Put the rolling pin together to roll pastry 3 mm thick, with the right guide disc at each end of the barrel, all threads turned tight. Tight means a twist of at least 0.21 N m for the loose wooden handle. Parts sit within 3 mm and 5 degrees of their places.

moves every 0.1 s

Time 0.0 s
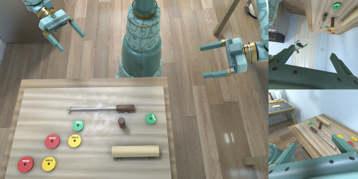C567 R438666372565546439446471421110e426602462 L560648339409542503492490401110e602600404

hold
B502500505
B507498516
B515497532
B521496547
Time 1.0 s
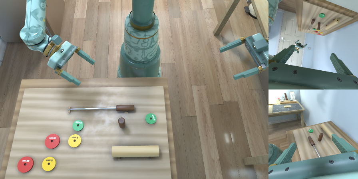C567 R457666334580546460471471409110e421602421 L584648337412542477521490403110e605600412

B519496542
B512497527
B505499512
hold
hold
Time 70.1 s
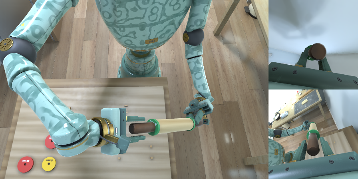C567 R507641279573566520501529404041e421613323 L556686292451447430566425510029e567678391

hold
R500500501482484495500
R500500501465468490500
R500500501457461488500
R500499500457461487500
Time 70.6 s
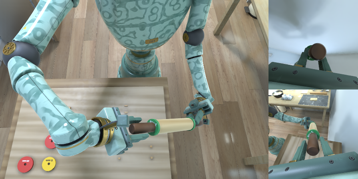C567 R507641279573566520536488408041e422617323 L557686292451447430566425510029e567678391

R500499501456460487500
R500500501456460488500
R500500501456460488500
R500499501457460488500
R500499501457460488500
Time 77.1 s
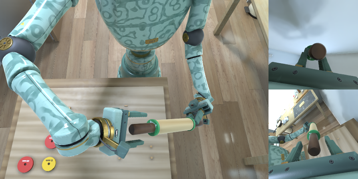C567 R507642279573565520488541410069e421612323 L557686292452447430565425511029e567678391

R500499501500500500500
R500499501
L500497501500501502500
R500498500
R501492496 L500498501
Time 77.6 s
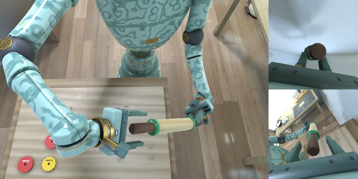C567 R507641278573565520488541410075e421612323 L556685292451448430566425510029e567678392

R504484493499500500500e508489496
R513476495493497502500e512480494
R521472501486494504500
R524483512479490505500
R523496520474488506500
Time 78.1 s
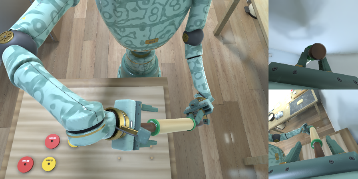C567 R515632278568572514494524403075e426604321 L557686292451448430566425510029e567678392

R519508523472487506500
R516512523473488506500
R515515522473488506500
R514516522472487507500
R513518520472487507500
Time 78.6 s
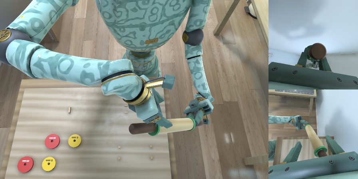C567 R524639291558580487520470407075e424604322 L557686292452448430566425510029e567678392

R512518518473487507500
R510519516473487506500
R509518514472487506500e506514498
R509519512472488507500e508522497
R509519510472488507500e508524498 Le503499500
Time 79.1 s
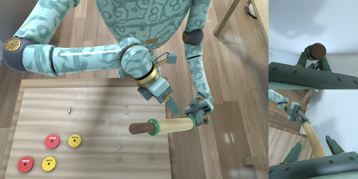C567 R529649298554574460544435438075e427610321 L557686292452448430566425510029e567678392

R508519508473487506500e507525500
R507519506472487506500e505535503
R505521504472488506500e503548508
R505521501472488507500e501554513
R504521497474488506500e497549517
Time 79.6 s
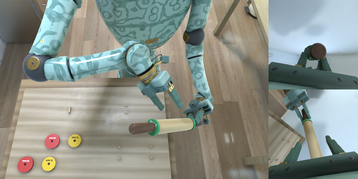C567 R533660300558556441562422487075e429630323 L556686292452448430566425510029e568678392

R502520492477490505500e495535516
R501516489484494503500
R501510488491497502500
R501506492
R500501497
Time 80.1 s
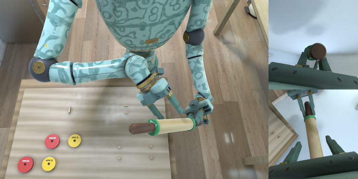C567 R534667295561546436565425508075e428640328 L557686292452448430566425510029e568678392

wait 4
R500499500
hold
hold
hold
R501500497500499500500
R502501493
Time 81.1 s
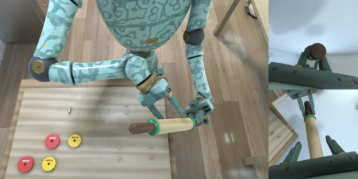C567 R534667294561546436565425508075e428639328 L557686292452448430566425510029e568678392

R503502488
R504502485500499500500
R505501484
R504501486e504495496
R503500490e503495497
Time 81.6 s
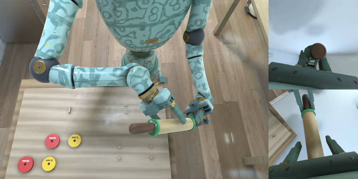C567 R536668287562546437565425509075e429638326 L557686292452448430566425510029e568678392

R501499494e502497498
R500500497e501499499
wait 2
R500499501500500500460
R500499501500500500460
R500499501500500500460
hold
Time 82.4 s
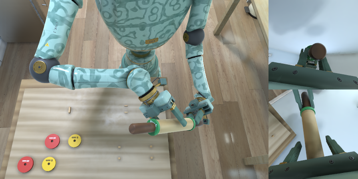C567 R536668285562546437565425509075e430637325 L557686292452448430566425510029e568678392

hold
hold
R500499501500500500460
R500499501500500500490
R500499501500500499490
R500500501500500499490
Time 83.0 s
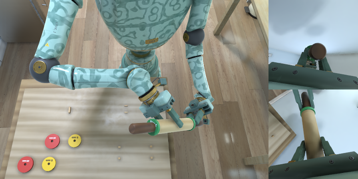C567 R536668285562546437565425509044e430637326 L557686292451448430566425510029e568678392

hold
R500499501500500500500
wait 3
L500499501500500500531
hold
hold
